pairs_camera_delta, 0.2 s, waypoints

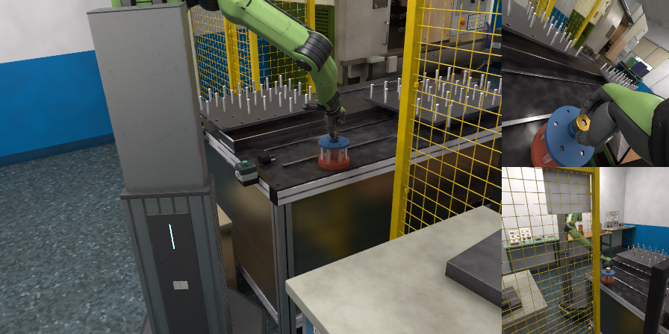R 318 -132 1661, 18 83 53, 35 -55 75, 31, tips 15 23 124, 24 70 126, 7 69 126, -10 40 66. Base. Camera 747, -7 -90 -43

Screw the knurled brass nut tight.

position x=+1 y=+0 z=+0 rotation rx=+0.1 ry=+5.7 rz=+4.4 grip=-17 thumb thumb_x=+2 thumb_y=+22 thumb_z=-6 index index_x=-2 index_y=-11 index_z=-3 middle middle_x=-1 middle_y=-10 middle_z=-4 ring ring_x=+0 ring_y=+0 ring_z=-2 | base forward=+0 left=+0 turn_left=+0.0
